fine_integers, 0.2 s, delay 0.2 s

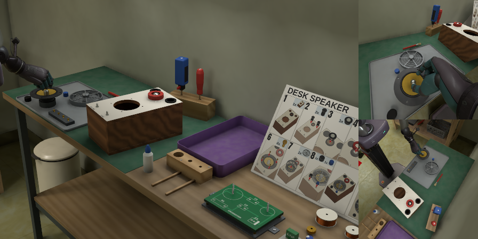R 427 224 98, 40 36 -84, 67 -74 1, 17, tips 15 24 124, 15 69 126, 6 43 74, -10 40 66, -22 39 60. Base. Camera -424 -1495 821, 62 66 -43, 73 -68 1
42699,22427,9825,-26529,-10195,-7785,1670,1501,2444,12436,1533,6906,12562,604,4321,7428,-987,4037,6584,-2151,3932,5972,0,0,0

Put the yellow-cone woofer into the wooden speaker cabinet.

43369,23018,6643,-26517,-10196,-7795,1627,1522,2475,12472,1567,6877,12598,596,4335,7371,-988,4039,6588,-2129,3933,5983,-8,-7,0
